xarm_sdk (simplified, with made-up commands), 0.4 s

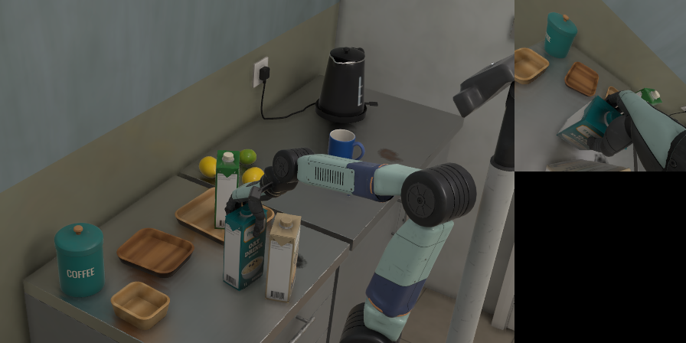R 251 -335 159, 0 0 -100, 73 -69 0, 52, tips 16 15 124, 21 82 125, 4 82 125, -13 81 122, -28 81 109. Camera 416 1130 1206, -11 -85 -52, -99 9 5
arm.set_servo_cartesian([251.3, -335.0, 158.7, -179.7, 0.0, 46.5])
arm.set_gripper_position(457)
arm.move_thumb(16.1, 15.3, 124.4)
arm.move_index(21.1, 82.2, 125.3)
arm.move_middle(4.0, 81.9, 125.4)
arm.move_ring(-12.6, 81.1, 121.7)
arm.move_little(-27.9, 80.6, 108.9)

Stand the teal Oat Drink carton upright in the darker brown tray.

arm.set_servo_cartesian([251.3, -335.3, 203.6, -180.0, 0.0, 46.5])
arm.set_gripper_position(324)
arm.move_thumb(17.0, 43.6, 117.3)
arm.move_index(20.7, 66.8, 123.4)
arm.move_middle(4.5, 73.0, 123.9)
arm.move_ring(-12.4, 76.5, 121.2)
arm.move_little(-27.8, 80.1, 109.0)
